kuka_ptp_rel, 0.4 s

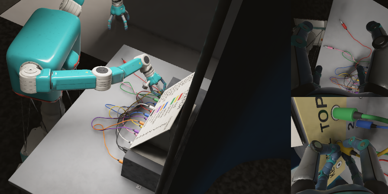R joints 95 0 -88 46 54 -73 -43, 628 47 126, 67 -19 -72, -29 83 -48, 9, tips 0 -8 117, 18 0 122, 0 14 121, -4 0 116. L joints 144 104 -120 137 113 -87 -76, 296 353 289, 13 3 -99, 62 78 10, 120, tips 0 67 124, 67 0 124, 0 -66 124, -66 0 124. Torso joints 466. Base. Camera 598 -1260 1513, -3 67 -74, 97 18 13

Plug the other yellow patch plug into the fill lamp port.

R: PTP_REL {A1 2.42, A2 3.40, A3 1.16, A4 10.08, A5 0.54, A6 -5.56, A7 4.48}
R: GRIP(42.8)
R: SET_thumb({thumb_x 0.0, thumb_y -20.8, thumb_z 7.3})
R: SET_index({index_x 30.5, index_y 0.0, index_z 11.9})
R: SET_middle({middle_x 0.0, middle_y 30.4, middle_z 11.9})
R: SET_ring({ring_x -24.6, ring_y 0.0, ring_z 9.5})
L: PTP_REL {A1 -4.56, A2 -13.31, A3 -4.14, A4 -4.46, A5 0.22, A6 4.50, A7 24.03}
L: GRIP(91.9)
L: SET_thumb({thumb_x 0.0, thumb_y -6.7, thumb_z 0.2})
L: SET_index({index_x -11.8, index_y 0.0, index_z 0.2})
L: SET_middle({middle_x 0.0, middle_y 11.7, middle_z 0.2})
L: SET_ring({ring_x 12.0, ring_y 0.0, ring_z 0.3})
SET_torso({t1 1.4})
